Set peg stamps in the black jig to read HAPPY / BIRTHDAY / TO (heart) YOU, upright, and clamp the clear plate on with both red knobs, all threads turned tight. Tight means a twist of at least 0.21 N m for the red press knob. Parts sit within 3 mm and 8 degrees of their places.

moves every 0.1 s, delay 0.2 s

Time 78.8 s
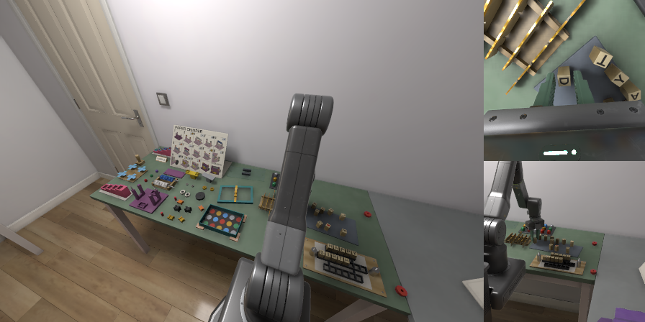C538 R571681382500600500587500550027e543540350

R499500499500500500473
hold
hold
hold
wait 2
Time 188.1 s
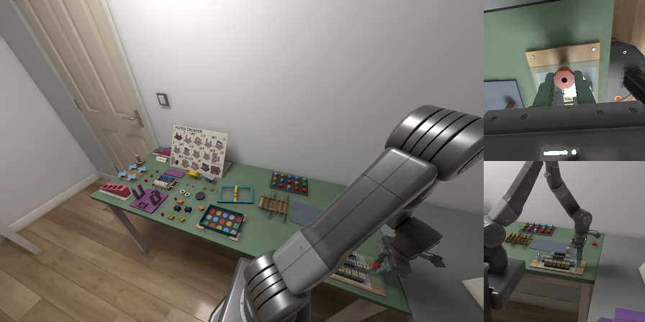C538 R629673310500600500455499411029e581535307

R499500500500552499500
R499499500500551500500
R499499500500551500500
R499499500500552500500
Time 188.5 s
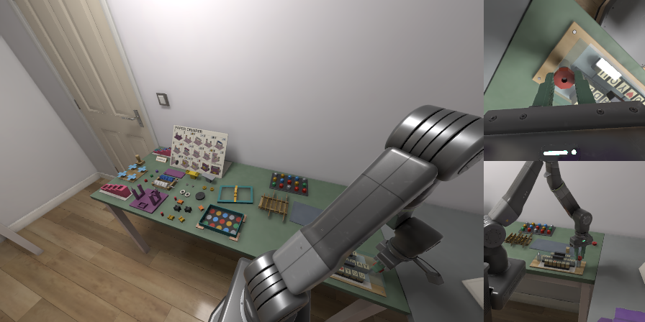C538 R629673310500600500405500468029e581535307

R499499500500552500500
R498499500500552500500
R498499500500552500500
R498499500500552500500
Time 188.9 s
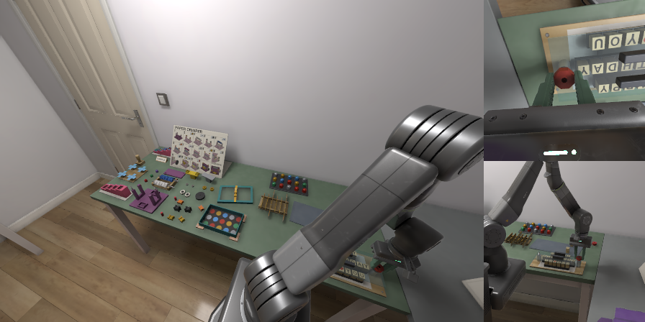C538 R629673310500600500411500545029e581535307

R498499500500552500500
R498499500500551500500
R498499500500551500500
R498499500500552500500
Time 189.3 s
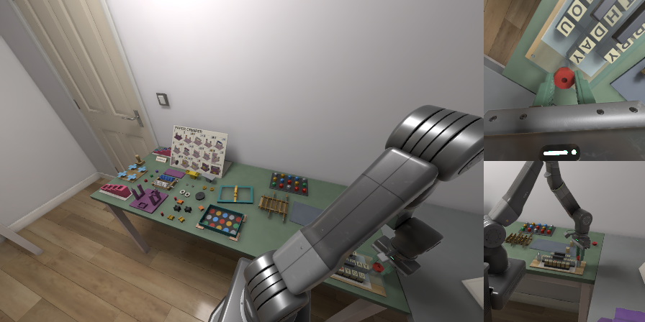C538 R628673310500600500469500595029e581535307

R498499500500552500500
R498499500500552500500
R498499500500552500500
R498499500500552501500
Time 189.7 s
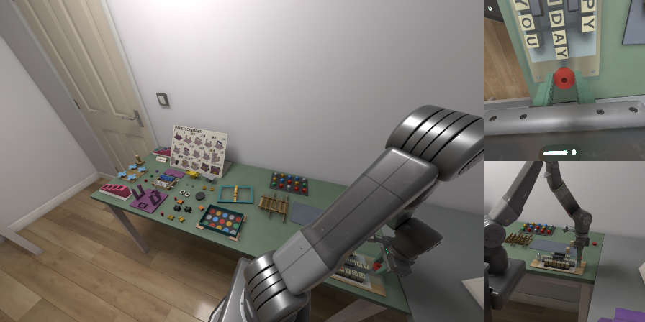C537 R629673310500600500545499589029e581534307

R498499500500551501500
R498499501500551501500
R498499501500552501500
R498499501500552500500
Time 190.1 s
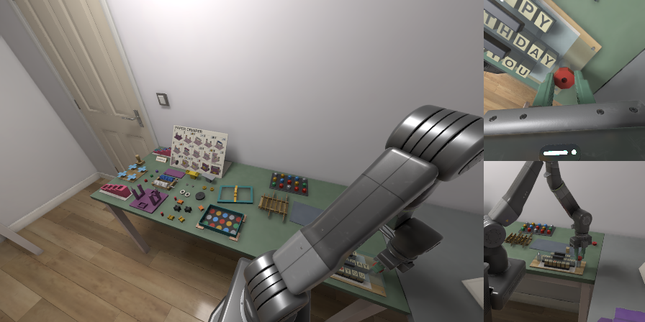C538 R629673310500600500595500532029e581534307

R499499501500552500500
R499499501500552501500
R499499501500551500500
R499499500500540500500
